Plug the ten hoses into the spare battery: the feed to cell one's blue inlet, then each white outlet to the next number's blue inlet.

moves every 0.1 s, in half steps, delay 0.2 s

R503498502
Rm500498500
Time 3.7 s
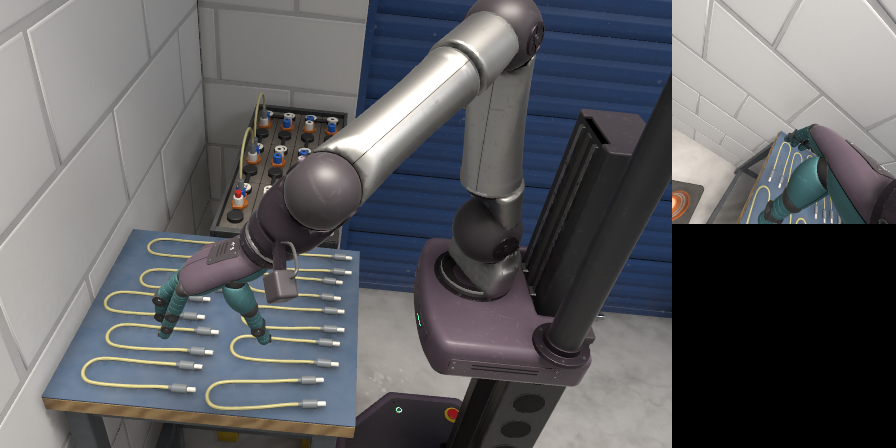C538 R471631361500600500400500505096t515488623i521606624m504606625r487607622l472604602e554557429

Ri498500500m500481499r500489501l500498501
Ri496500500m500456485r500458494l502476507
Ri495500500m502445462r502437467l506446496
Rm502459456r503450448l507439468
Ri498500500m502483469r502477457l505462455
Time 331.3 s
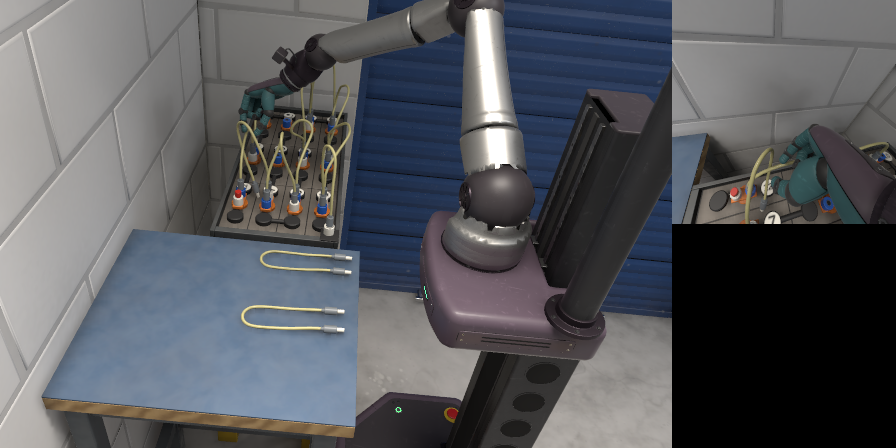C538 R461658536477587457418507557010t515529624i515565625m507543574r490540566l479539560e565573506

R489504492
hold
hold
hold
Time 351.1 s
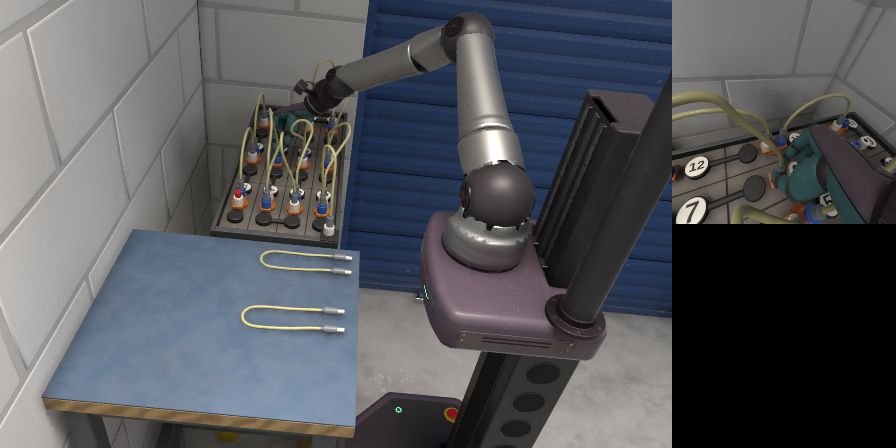C538 R474684562475591466427505568002t517535624i517559625m506545563r490543556l478542551e567589516

hold
hold
R502506497500500500500t499514496i502486495
R501496498t499506498i500494498
R500486497503500502500t500499500i500501500
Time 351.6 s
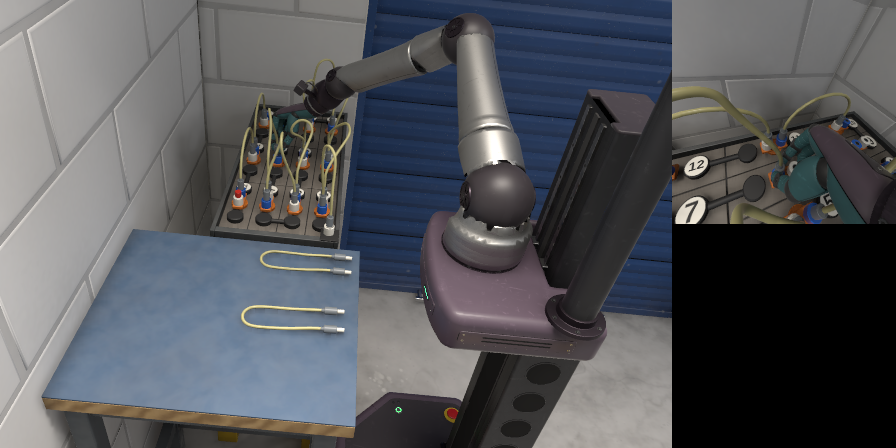C538 R475684562475591466427505568002t518535624i517559625m506545563r490543556l478542551e567590516

R500476497504500505500t500498500i499503500
R500470497505500506500t500498500i500502500
R501466498505500506500
R501474498
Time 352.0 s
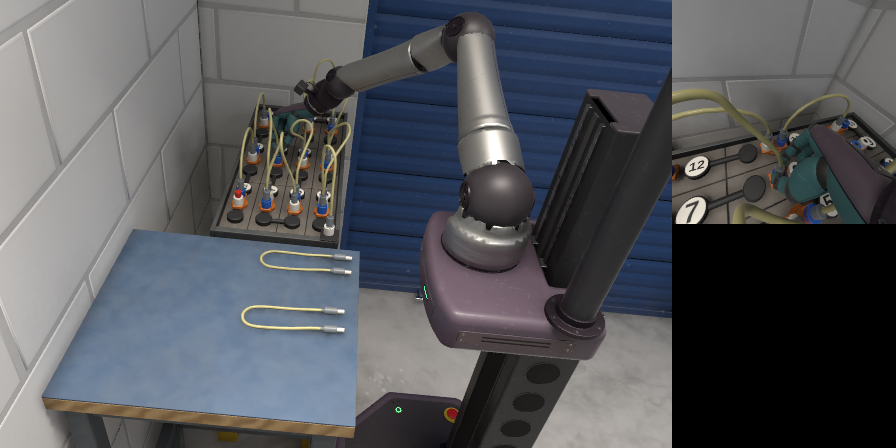C538 R474683562475591467427504568005t518533624i516561625m506545563r490543556l478542551e568589515

Ri500501500m500500501
Rt499499500i499501500m500500502r500498503l500500503
Rt498499500i499502500m500499507r500498507l501498505
Rt498498500m500499504r500500505l501497505
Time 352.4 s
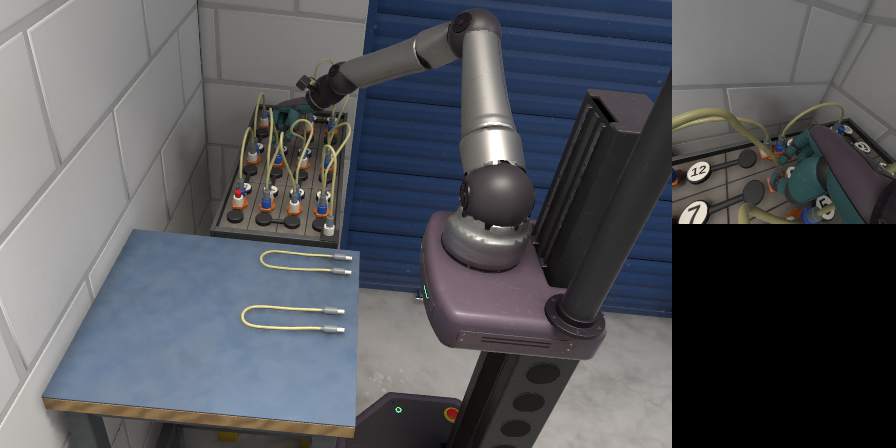C538 R474679562472591469427501568007t518532624i516562625m506545563r490543556l478542551e570587515

Rm500499507r500500502l501498504
Rt499503500i500496500m500500506r500499505l500499504
R501498496
Ri500495500
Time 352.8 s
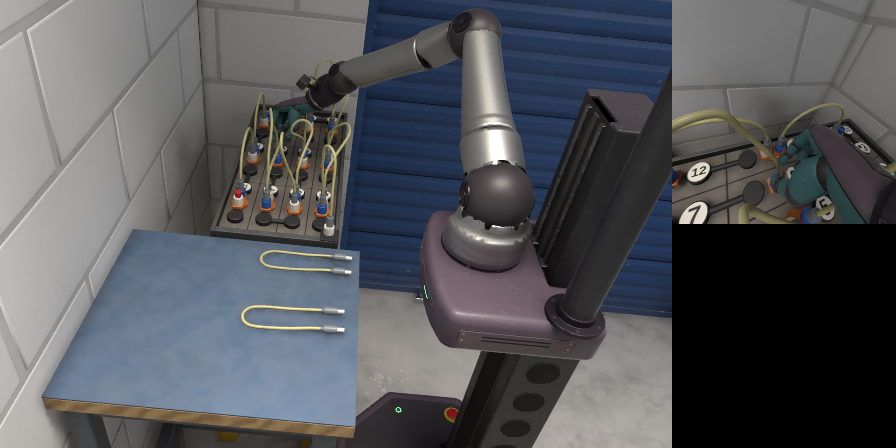C538 R474679562472591469427501568009t516530624i516564625m506543569r490541562l479539556e570587515

Rt499503500i500495500r500500501
Rt500503500i501495500
R502498497i501495500
Rt500503500i501495500
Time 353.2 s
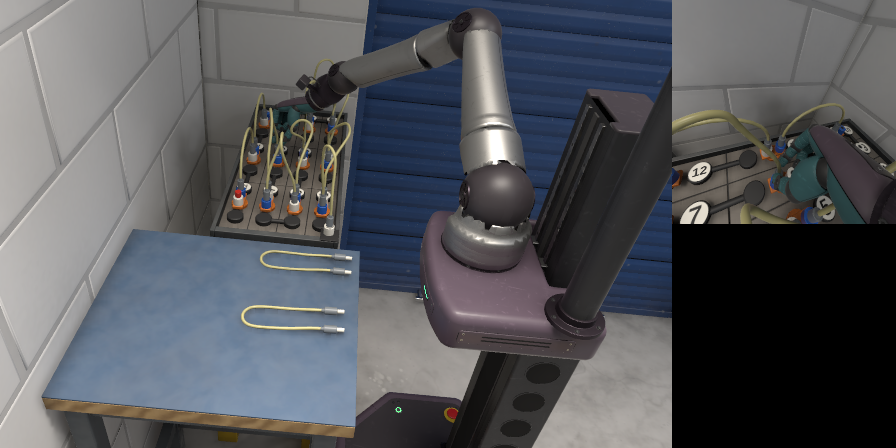C538 R474679562472591469427501568002t515534624i516559625m506544574r490540566l478539559e570587515

R502504497t500503501i500495500
R502512497t500504500i500500499
R504522495t500505499i501493498
R505530496t501513496i502485495m500500498r500500498l501500498
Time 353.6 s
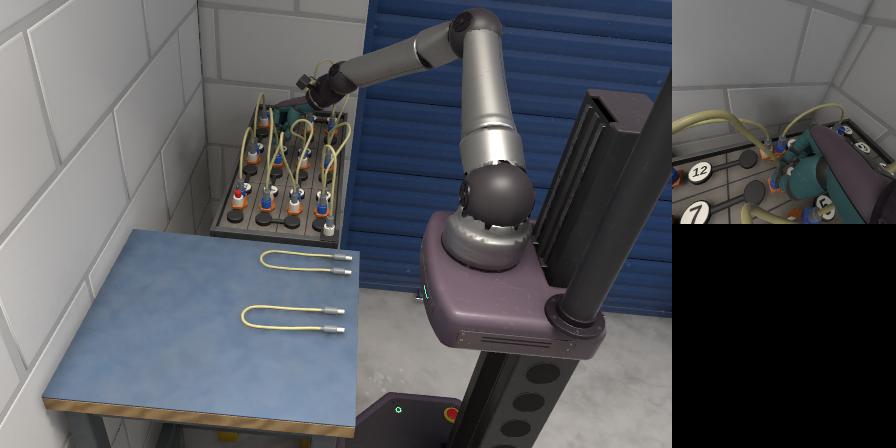C538 R474679562472591469427501568000t515535625i516555626m506544574r490540566l478539559e570587515

R505536496t502520492i504478491m500500497r500500497
R506544495500500500500t501522491i504477490m500500497r500500497l501501497
R508550493t501522491m500500497r500500497
R508552493m500500497r500500497l501500498
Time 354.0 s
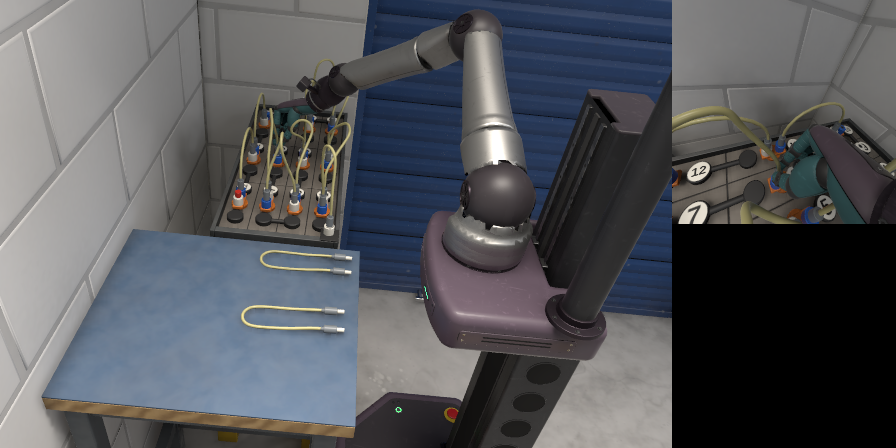C538 R474679562471591469427500568000t516536625i516553626m506544573r490540565l479539558e570588515

R509552492m500500497r500500497l500500498
R506546492
R504528491m500500497r500500497l500500498
R502514494
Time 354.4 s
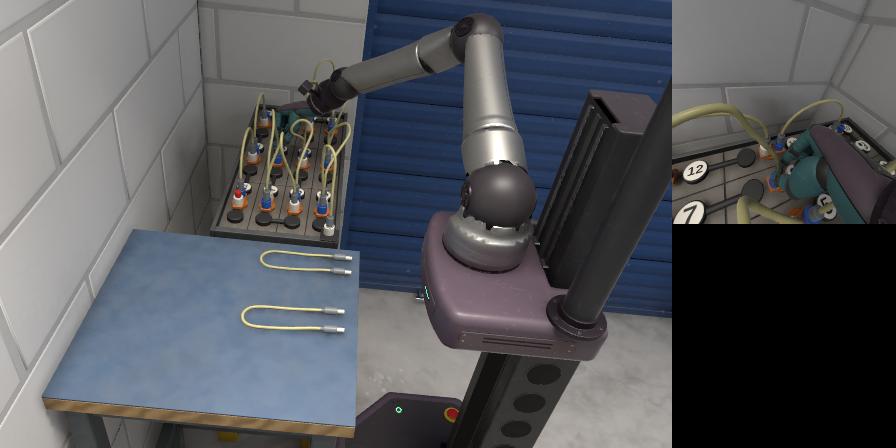C538 R475681563470591470427498569000t517536624i518553626m506544568r490540561l479540555e571590516

R501504496m500500497r500501497l500501498
R501496496
R501494496m500501498l500501498
Rm500501498r499501499l500501499
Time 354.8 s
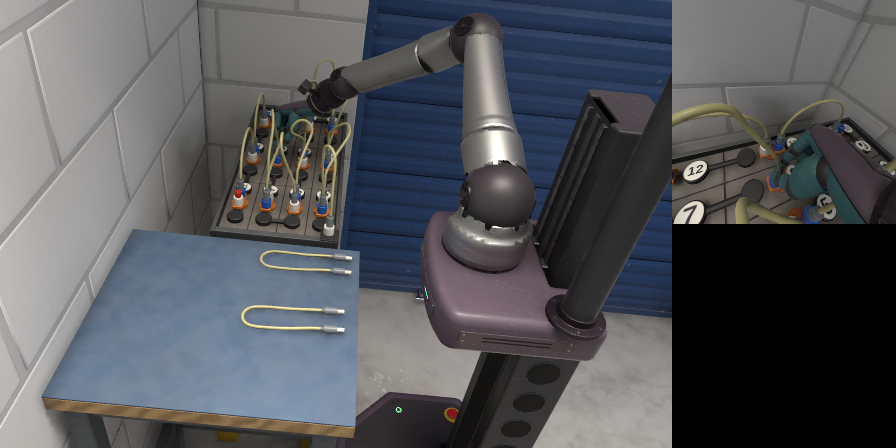C538 R475681563470591470427499568000t517536624i518553626m507544566r490540559l479540553e571589516

Rl500501499
Rr500502499
hold
Rr500502499
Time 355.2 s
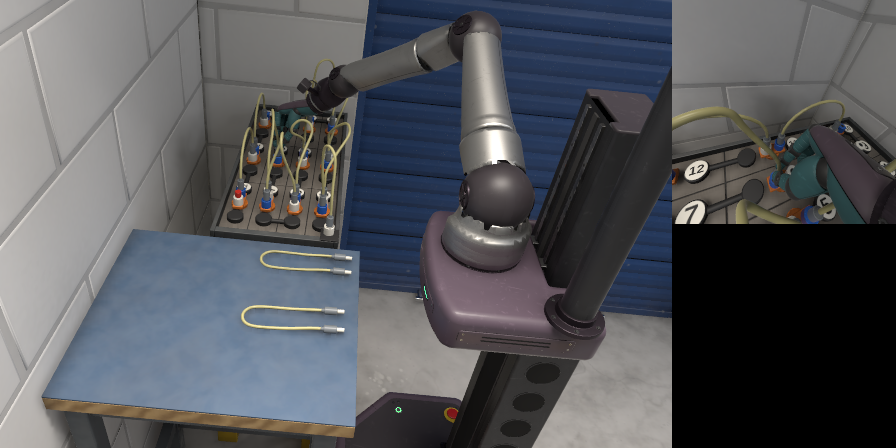C538 R475681563471591469427500568000t516536624i517553626m507545563r490542556l478542551e571588515

R501494498t501521492
R503486502502500497500t500515495i501486494m500500503r500499502l500499501
R504474505503502492500t499502498i499501498m500499506r500498506l500499503
R507458508506504489500t500493500i499511499m500499510r500499506l501497506
R508444506507506488500t500492500i499512499m500499508r500499504l501498507
R511436498508508483500t500492500i498512500r500500502
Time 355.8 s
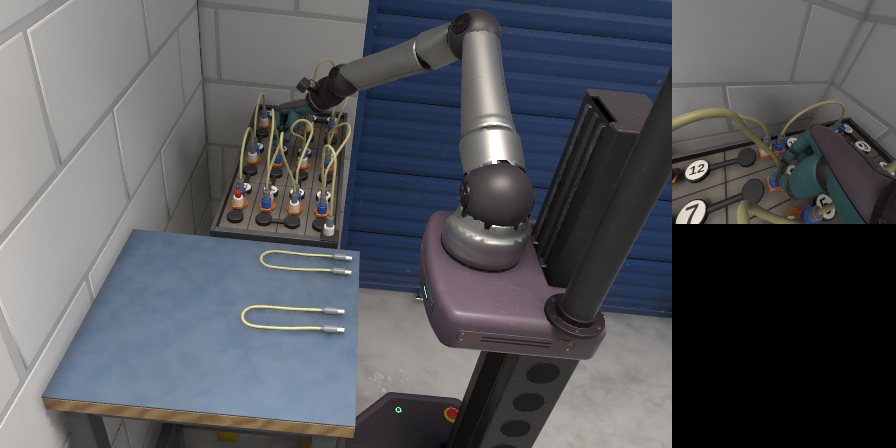C538 R475680563472591469427500568000t515536624i516554626m507545564r490542557l478541552e570587515

R511434488506508479500t500497500i499505500m500500502r500500502
R512424474507510475500r500500502
R514412458507512470500i500499500r500500502l500500501
R517398440509514464500
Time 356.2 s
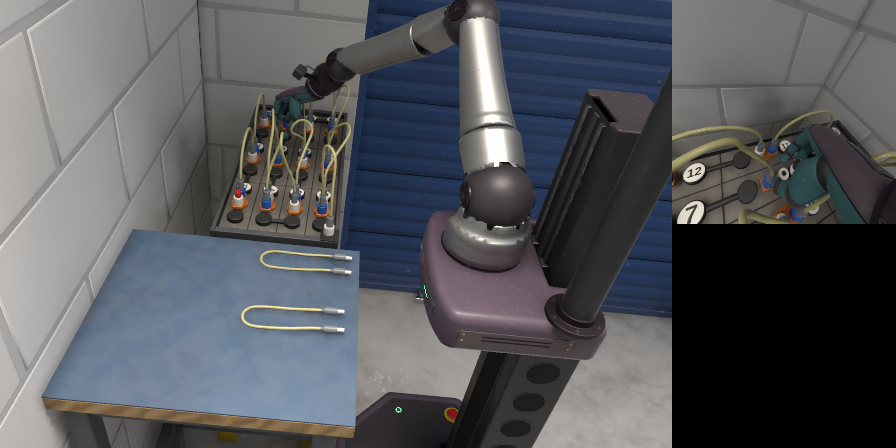C538 R476672564479594474430504571012t515528624i515566625m507544574r490541563l479539559e565577509

R521388423507516460500r500499502
R523390407509518459500
R525400391509518459500
R527416372509518459500e475426361
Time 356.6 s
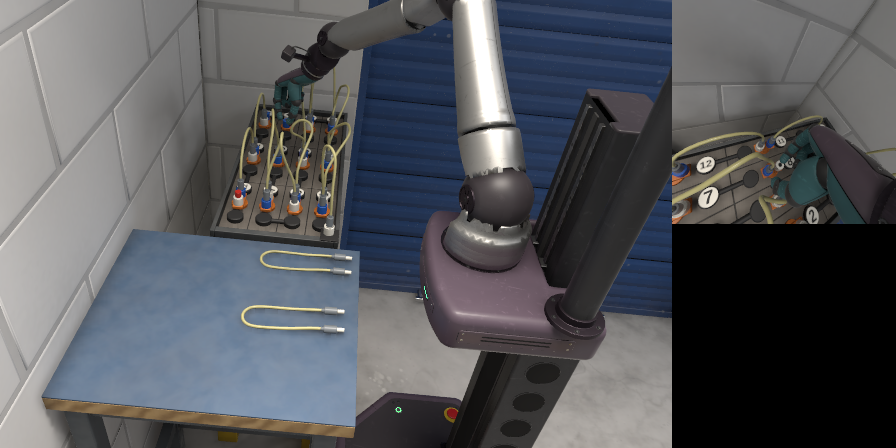C538 R479658556493597478436512575012t515528624i515565625m507544574r490541565l479539560e556561493

R530434355507518460500
R531452340509518462500
R534470330509516464500
R534488323510514467500
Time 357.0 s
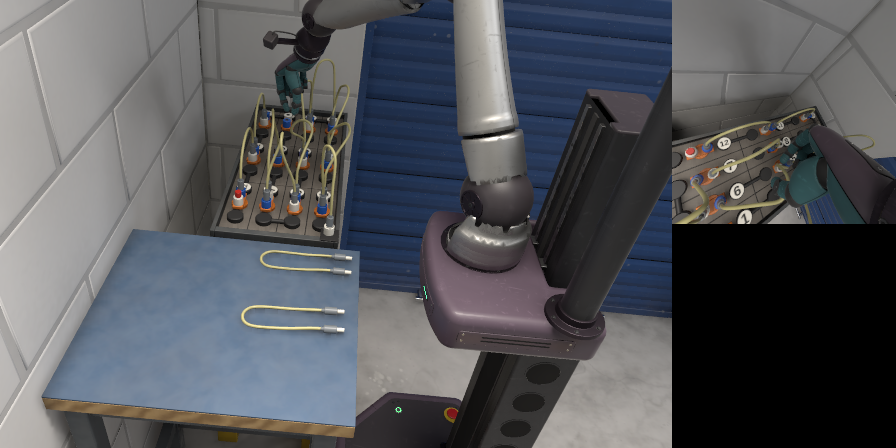C538 R483644539512598482447521582011t515528624i515565625m507544574r490540566l479539560e551548471

R535502321510514470500
R534514320510512470500
R532524321511512473500
R531530320511512473500
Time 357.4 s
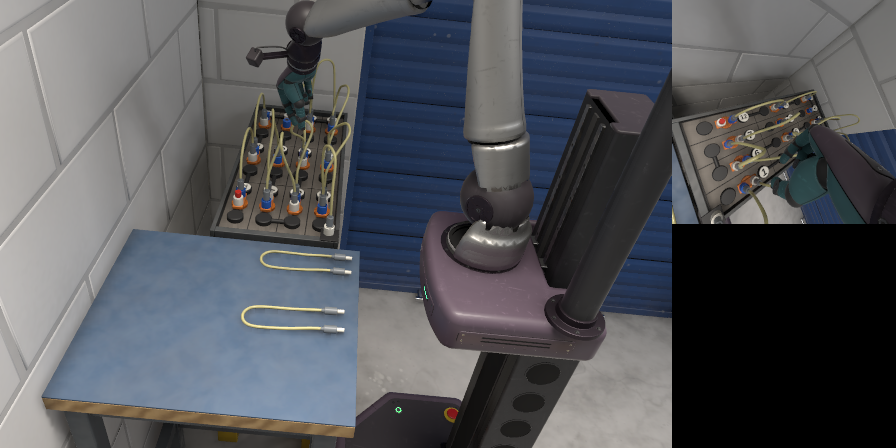C538 R488641513527595486458525587011t515528624i515565625m507544574r490540566l479539560e553542454

R530536322512510474500
R528540323512510474500e480502480
R527544325512510474500
R524548325512512474500
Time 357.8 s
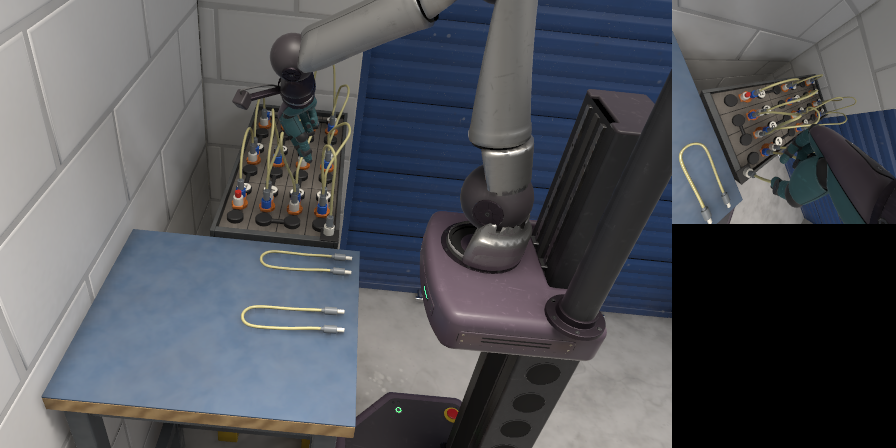C538 R492644490538592489466525591011t515528624i515565625m507544574r490540566l479539560e555540445

R523552327515512474500
R522556326515512474500
R520560327515512474500
R516566329516512472500
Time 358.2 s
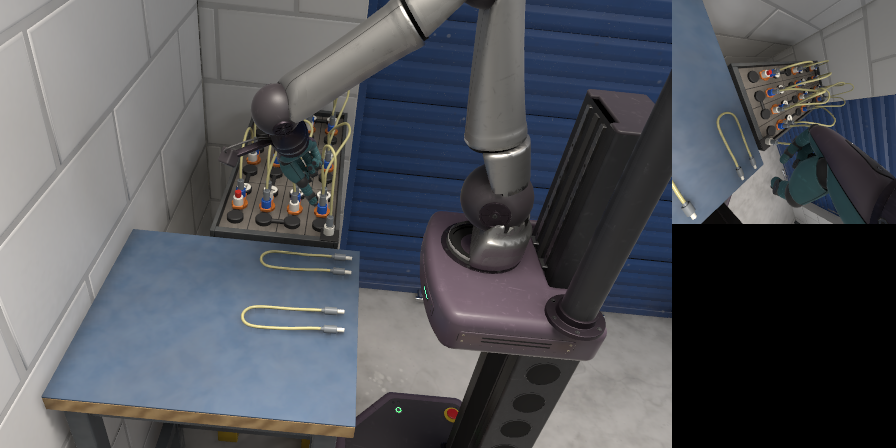C538 R497651460550586493476522594011t515528624i515565625m507544574r490540566l479539560e548542442

R515570331518514473500
R514572332519514474500e364588427
R516572334519514474500e374598417
R518570333518514476500e389606408
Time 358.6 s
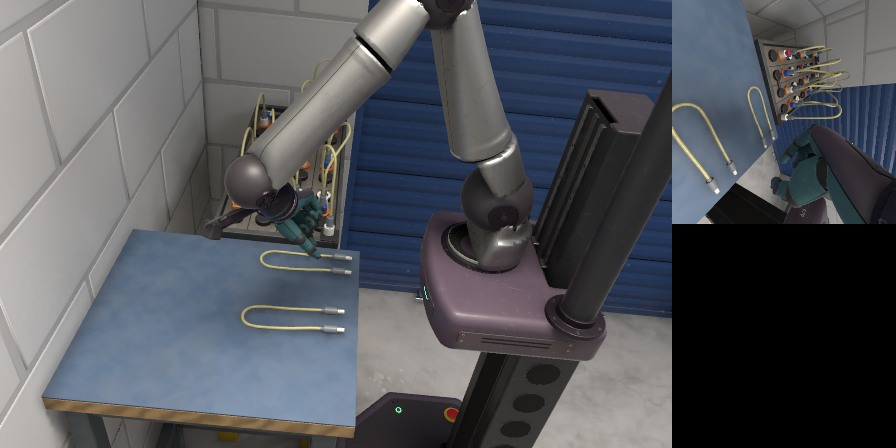C538 R500660434561579497484516597011t515528624i515565625m507544574r490540566l479539560e530549436

R520566334517514478500e406608402
R521556343515512484500e429600401
R521546356512512487500e449590409
R523534377509510492500e469572421
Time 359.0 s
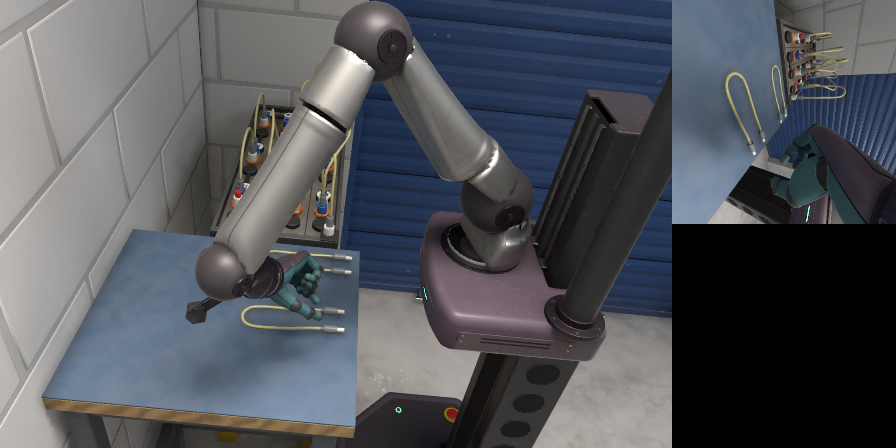C538 R502671408571571500493507599011t515528624i515565625m507544574r490540566l479539560e512564422

R522524398506510495500e481558436
R518514423504508498500e491540453
R514508445
R510504467502504501500
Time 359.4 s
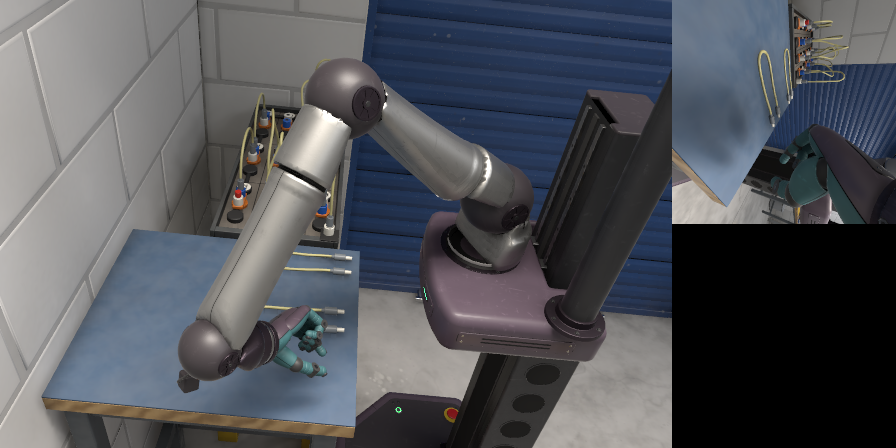C538 R505677388575566500499501600011t515528624i515565625m507544574r490540566l479539560e505577409

hold
hold
R503498500
hold
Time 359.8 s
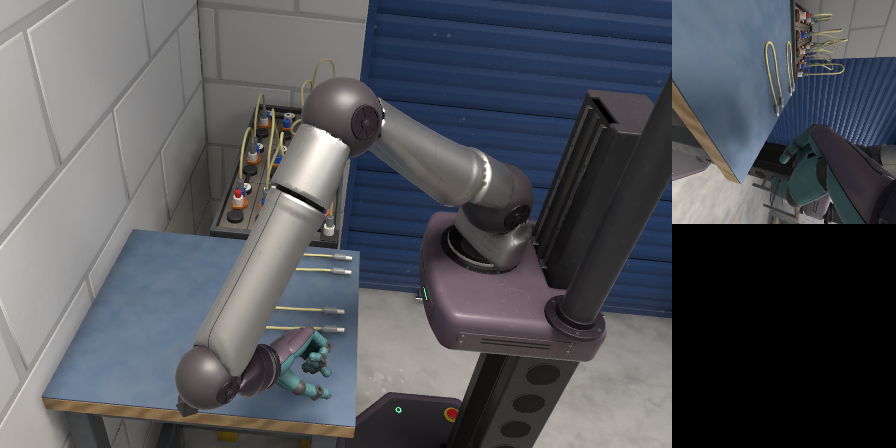C538 R507678381575566499501500600011t515528624i515565625m507544574r490540566l479539560e505580405

hold
hold
hold
R502498504
R504498505
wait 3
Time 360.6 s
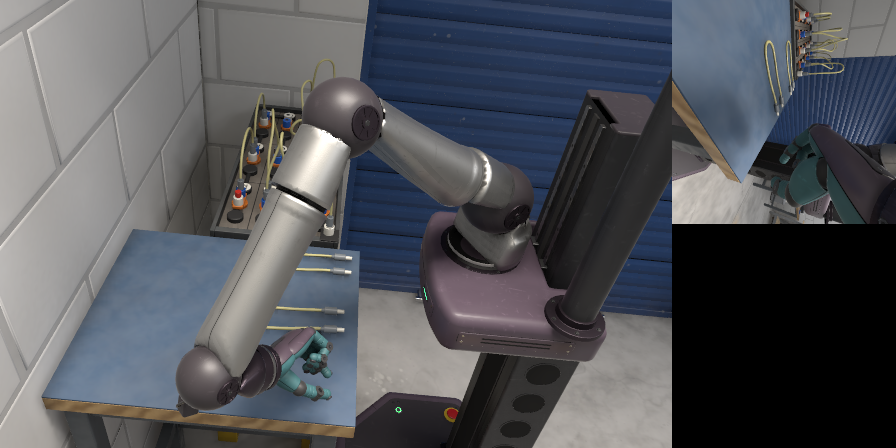C538 R507678380575566499502500600011t515528624i515565625m507544574r490540566l479539560e505580405

hold
B500497500
B499487500
B499472500
R502498507 B498456500
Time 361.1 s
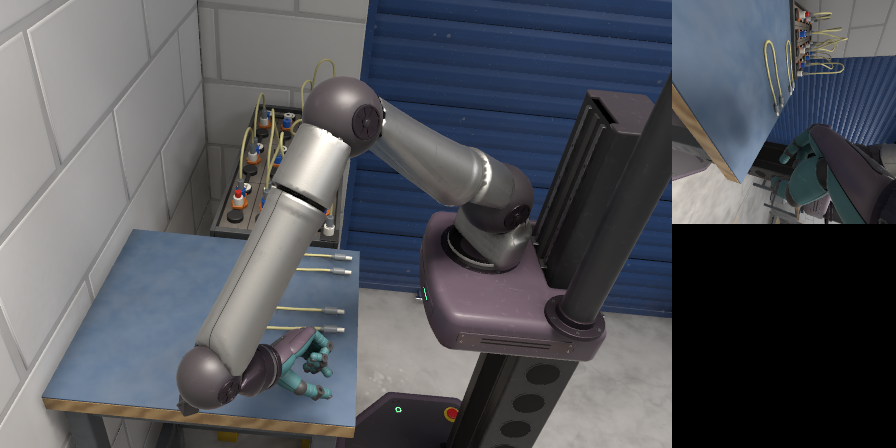C538 R507678381575566499502499600011t515528624i515565625m507544574r490540566l479539560e505579406

B497445500
B497438500
B497437500
R501500498 B497438501
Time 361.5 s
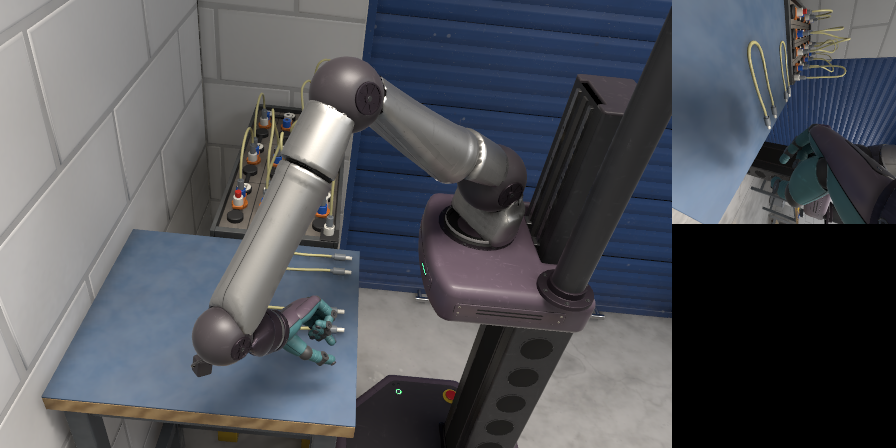C538 R509678400575566499502500600011t515528624i515565625m507544574r490540566l479539560e507579421

B497444501
B498454500
B499467500
B499482500
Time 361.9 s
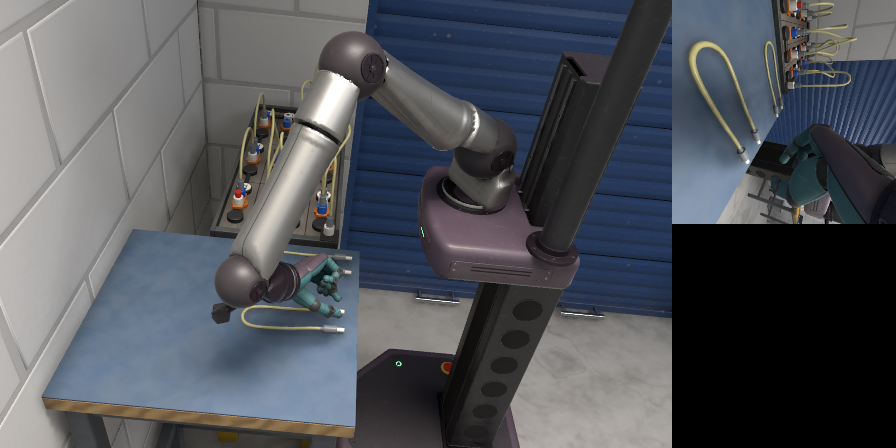C538 R511678422575566499501500600011t515528624i515565625m507544574r490540566l479539560e509579446

hold
hold
hold
hold
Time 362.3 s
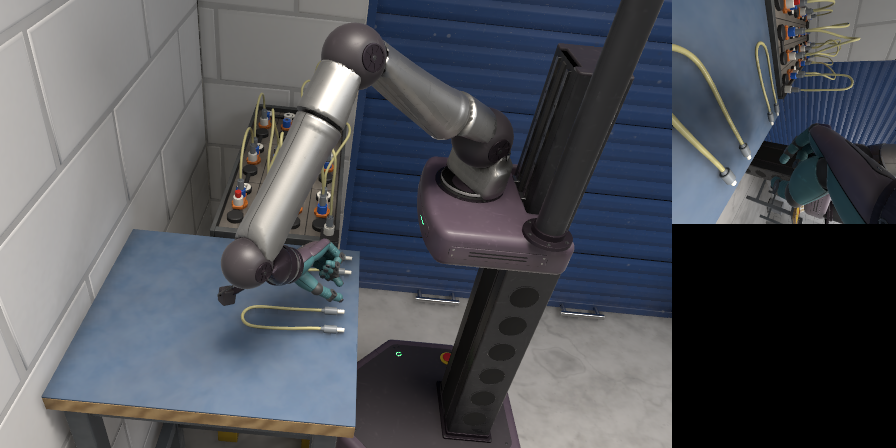C538 R512678431575566499502500600011t515528624i515565625m507544574r490540566l479539560e510580455

hold
R500506500 B500500500
R498516493
R492532484
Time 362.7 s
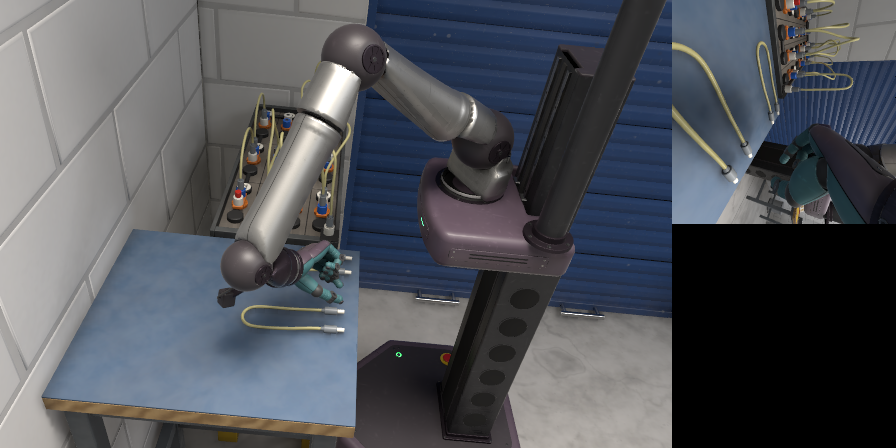C538 R512678431575566499501500600011t515528624i515565625m507544574r490540566l479539560e510579455

R490542480
R488546476497502500500
R489546474
R493538477499500502500
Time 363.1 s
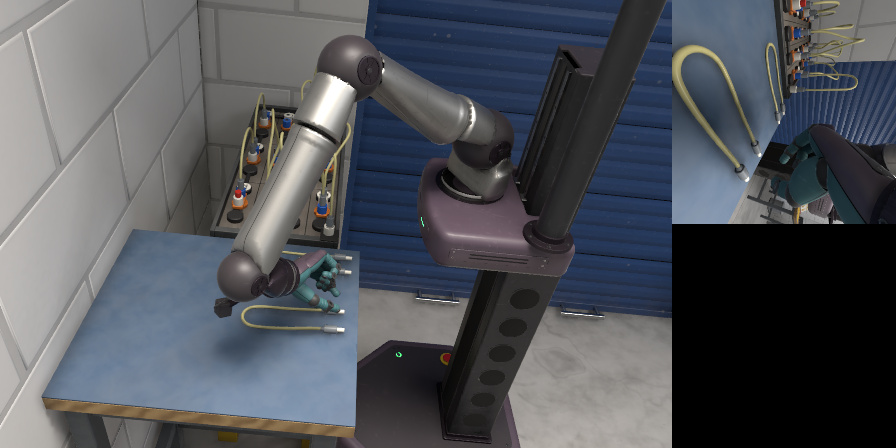C538 R510683428575566499501499600011t515528624i515565625m507544574r490540566l479539560e509583453

R497528480
hold
R502508494
hold
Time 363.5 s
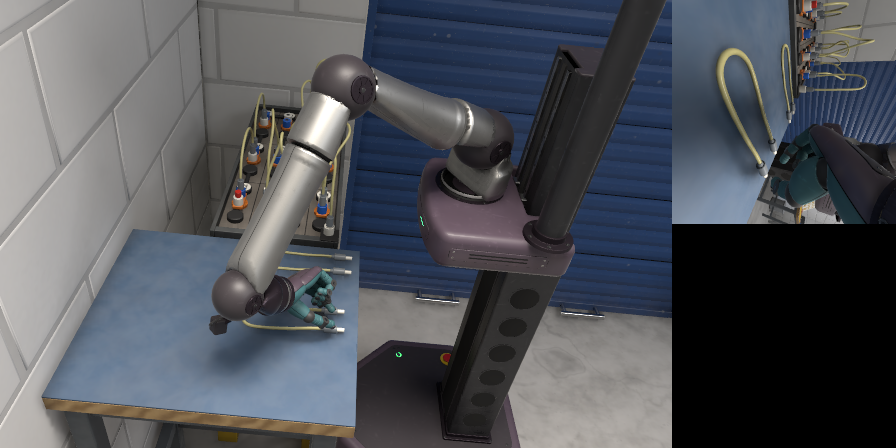C538 R509689424575566499502500600011t515528624i515565625m507544574r490540566l479539560e507589449

R502500501
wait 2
R502506501
R502514501
R502522501
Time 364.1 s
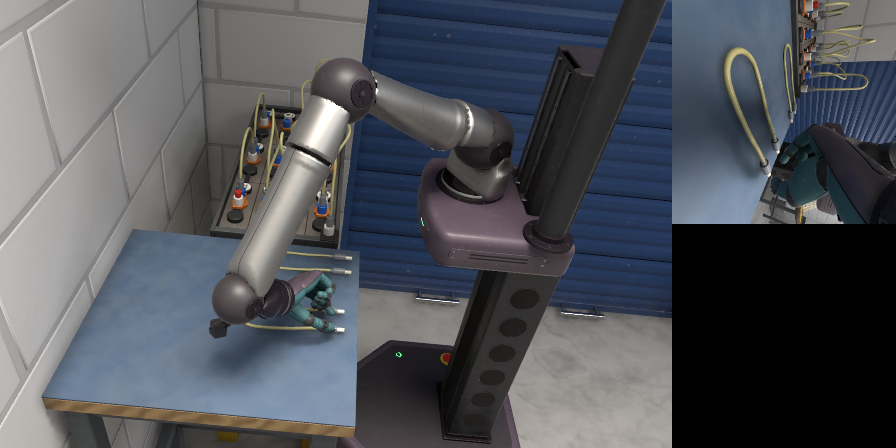C538 R509689424575567499502500600011t515528624i515565625m507544574r490540566l479539560e507590448

R502524501
R502524501
R502522501
R502516501
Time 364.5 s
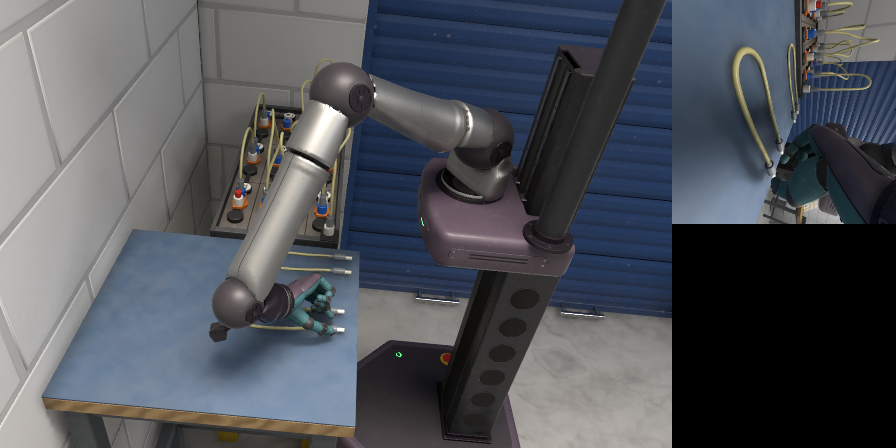C538 R509692424575567499502500600011t515528624i515565625m507544574r490540566l479539560e506592448

hold
hold
hold
hold
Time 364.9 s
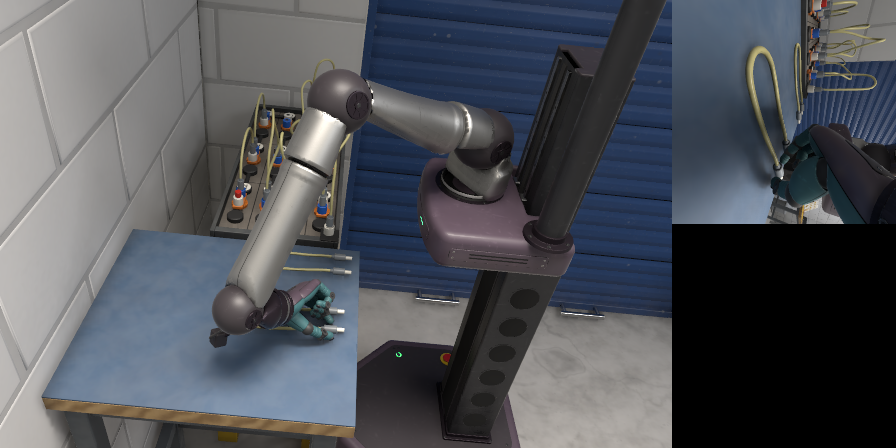C538 R509695423575567499502500600011t515528624i515565625m507544574r490540566l479539560e506594447

Rt500504500i500497500
hold
Rt500504500
Rt500504500i500497500
hold
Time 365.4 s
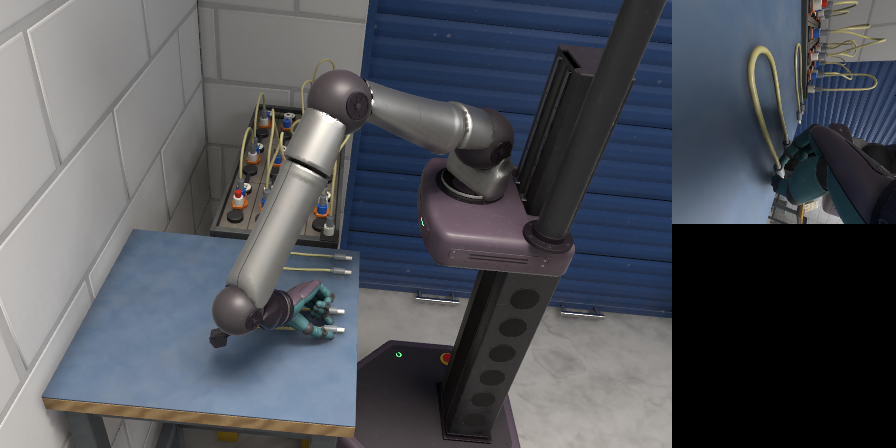C538 R509695423574567499502500600008t515531624i515563625m507544574r490540566l479539560e506594447

Rt500504500i501497500
Rt499500500i500501500
Rt500505499i500495499m500500499r500500499l500500499
Rt501510497i501490497m500500497r500500497l501500497
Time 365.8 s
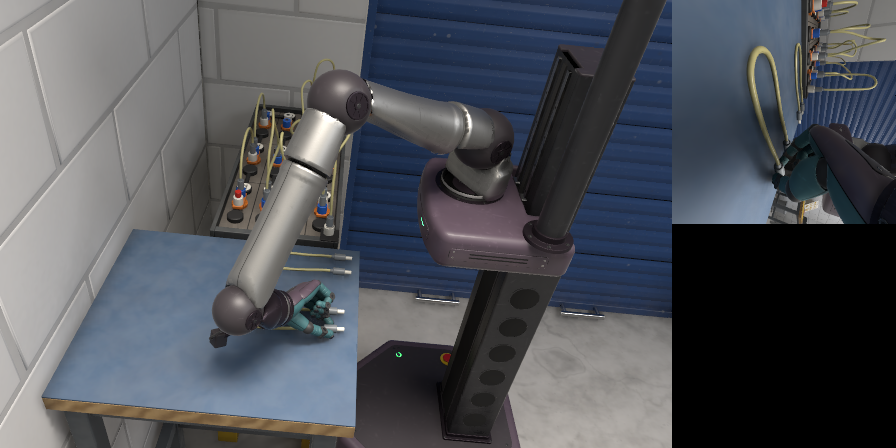C538 R509695423574567499502500600004t515534625i516561625m507544574r490540566l479539560e506594447

Rt502513496i502487496
Rm500500497r500500497l501501497
Rt501514495i502487495m500500497r500500497l501500497
Rm500500497l501500498
Rt502514495i502486495m500500497r500500497l500500498
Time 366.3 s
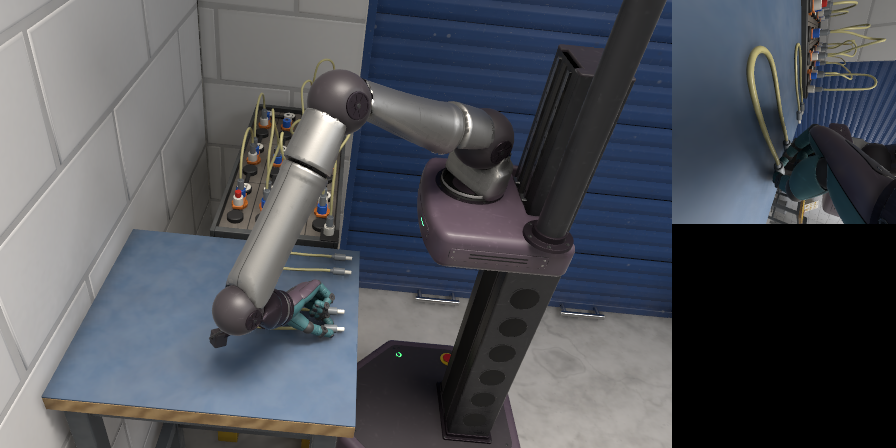C538 R509695424575567499502500600002t515535624i516560625m507544571r490540563l479539557e506594447

Rm500500497r500500497l500500498
Rt502514495m500500497l500500498
Rm500500497r499501498l500501498
hold
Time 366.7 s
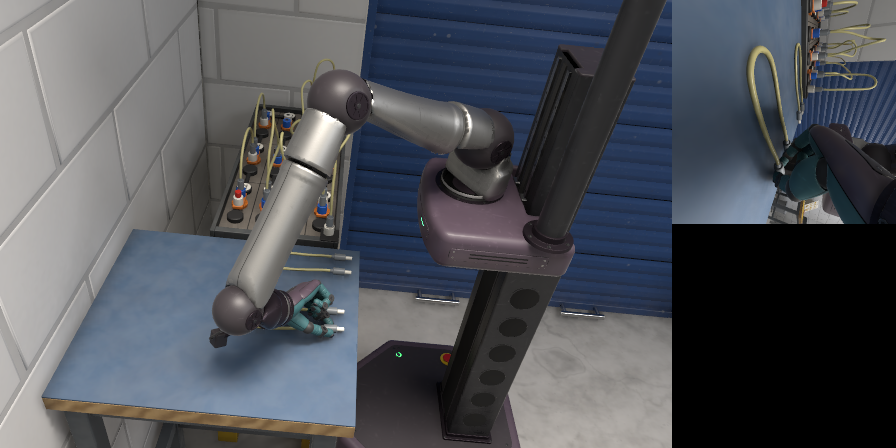C538 R509695423575567499502500600001t515536624i516560625m507544567r491540559l479539553e506594447

Rm500501498
Rr500501499l500501499
hold
R502492501500498503500t502517494i503483494m500500499r500501499l500501499
R501478498501498506500r500501499
R501464496501496508500t502518494e511472506
R501454496499496512500r500502499
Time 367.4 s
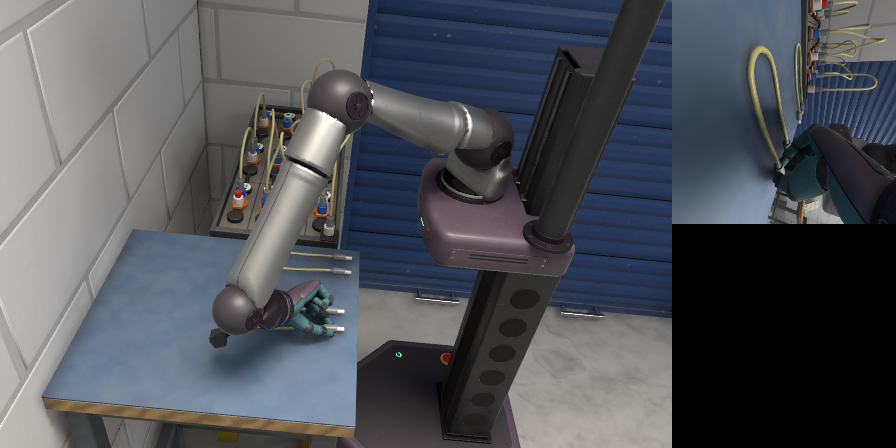C538 R509695423574567499502500600002t515536624i516560625m507545563r490541557l478541551e506594447

R500448497496494515500
R498444499495494516500i503482493
R497440500493492520500t503517493
R495438504492490521500
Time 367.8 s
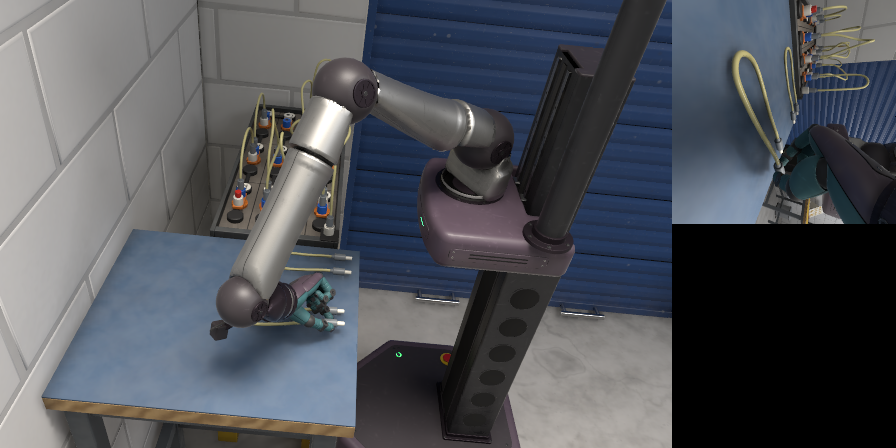C538 R509690423571571500499500600001t515536624i516560625m507545563r490543556l478541551e508589448

R492434507490486523500
R491430508488484526500
R490428510487482528500
R490424513484482531500
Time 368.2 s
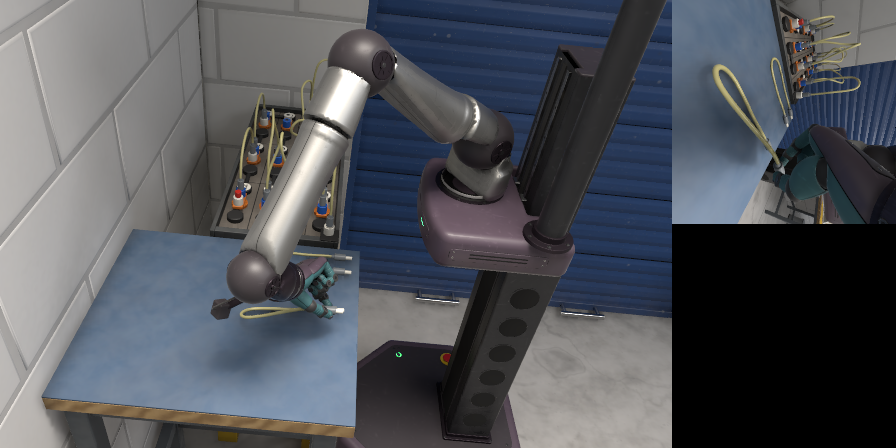C538 R507681423563578501494504600001t516536624i516560625m507545563r490543556l478541551e513578450

R488420516483480532500
R486416519481478536500e572414554
R483412525479476537500
R479406534476472542500
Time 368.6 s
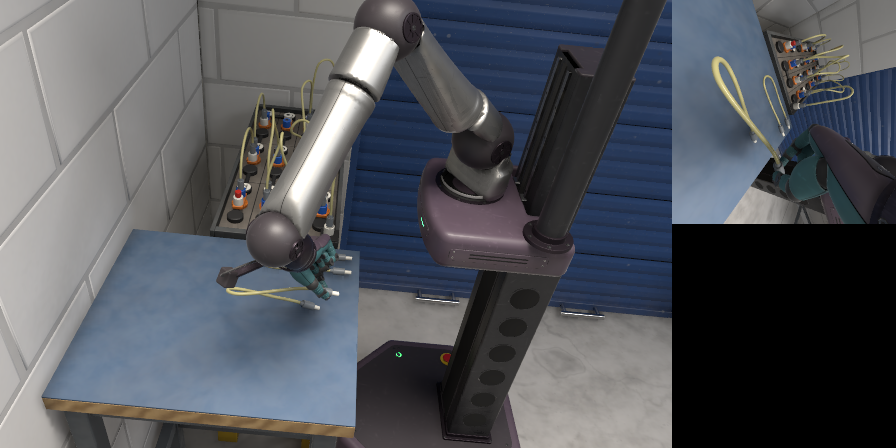C538 R505670424550586499484510598001t516536624i516560625m507545563r490543556l478541551e522565455

R474402551475470543500
R471402568473470545500
R468406589475472543500
R466414605474476541500
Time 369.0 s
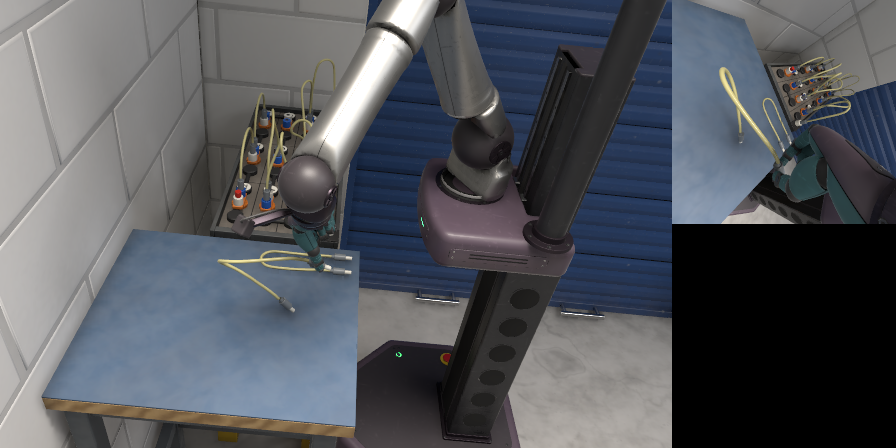C538 R501657428532594494468517593001t516536624i516560625m507545563r490543556l478541551e536551466

R463422622477478537500
R461428638478480536500
R458434651479482534500
R458440661481484531500t501517494
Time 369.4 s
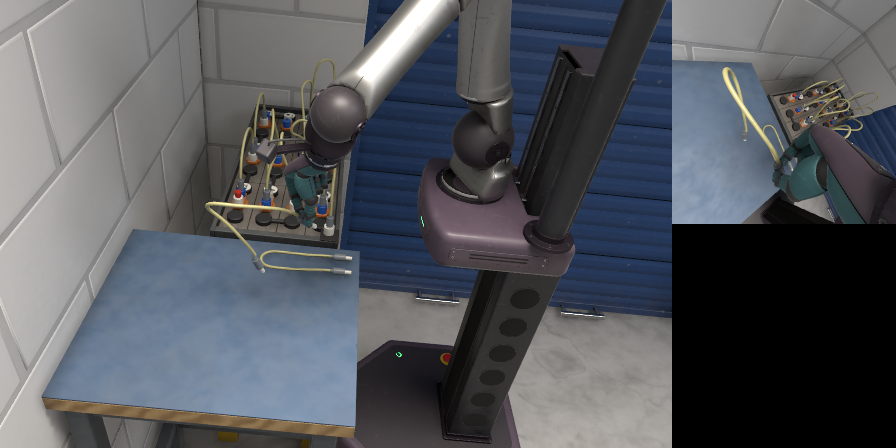C538 R495644442513598484452521585001t516536624i516560625m507545563r490543556l478541551e558541480

R456448667481486528500
R458454671483488525500
R457460673485490524500
R458466674486492522500
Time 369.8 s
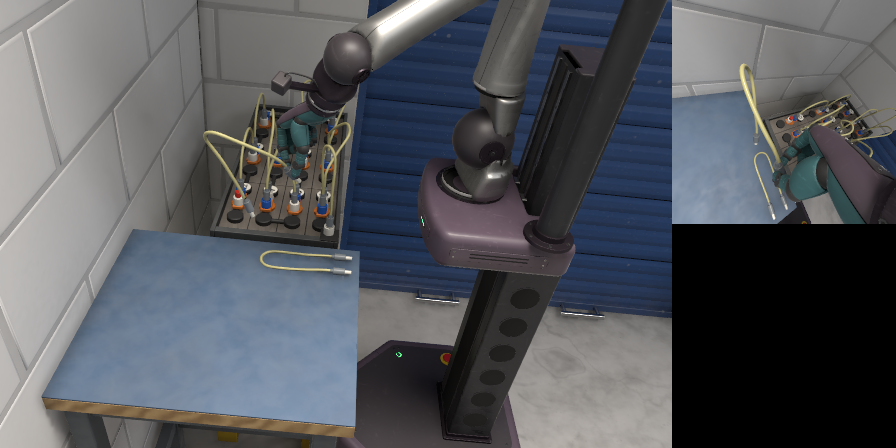C538 R487635465499596473441521578001t516536624i516560625m507545563r490543556l478541551e580538486

R460474675489494522500
R463480675490494520500
R468488671492494521500
R471494664494496521500
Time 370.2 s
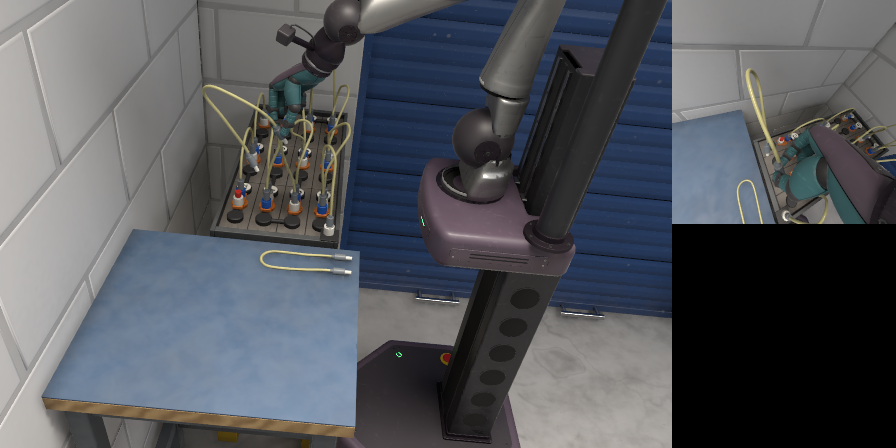C538 R480629490490593464435521573001t516536624i516560625m507545563r490543556l478541551e585539486

R478502652496498519500
R482508637498500519500
R487516623500500517500
R491520611501500516500
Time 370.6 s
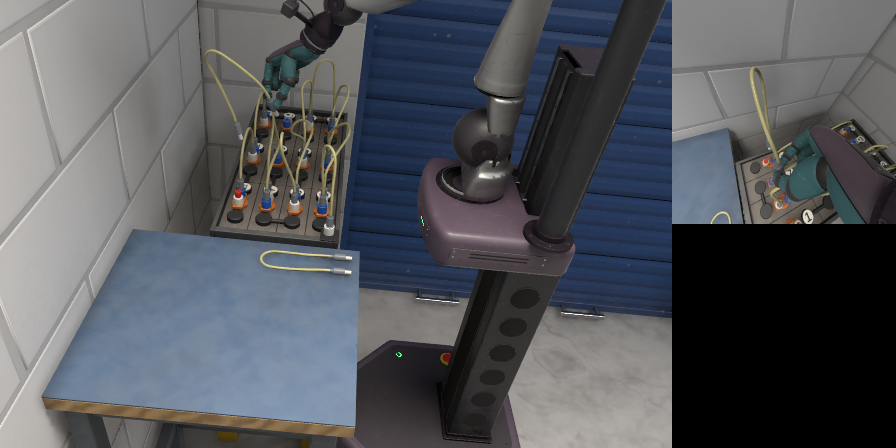C538 R475628514482590460431518570001t516536624i516560625m507545563r490543556l478541551e578538486

R495528606501502516500
R498536606501504516500
R502550607502506517500
R508562606505506516500
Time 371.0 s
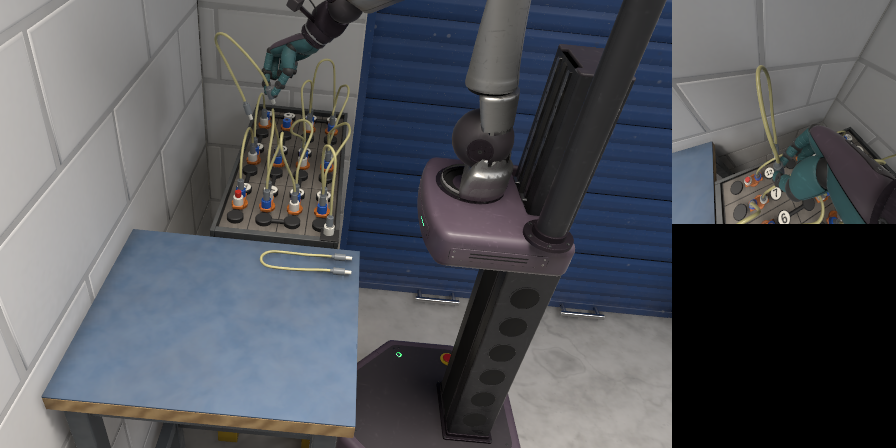C538 R472631532475588459430513570001t516536624i516560625m507545563r490543556l478541551e567539489

R512570600506508515500
R515570589506508515500
R516570578508510513500
R515570566506510512500
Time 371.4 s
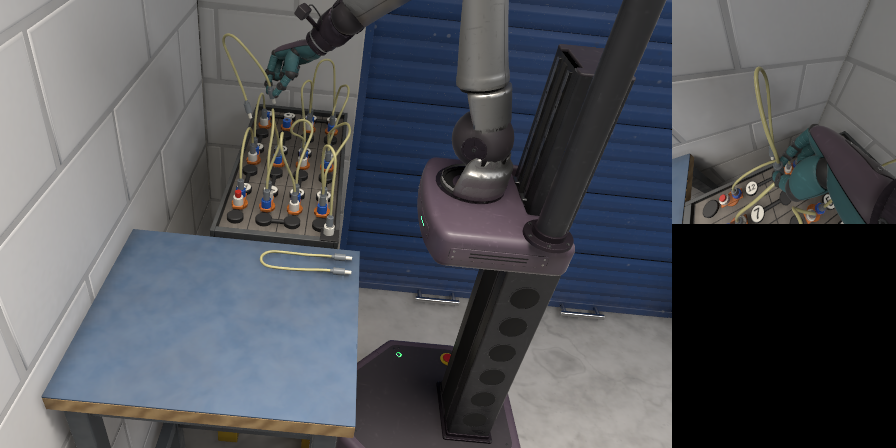C538 R472639548467586461431506572001t516536624i516560625m507545563r490543556l478541551e557541498

R513576562506510509500
R513588562506512509500
R510602560505514506500
R506614555502514504500
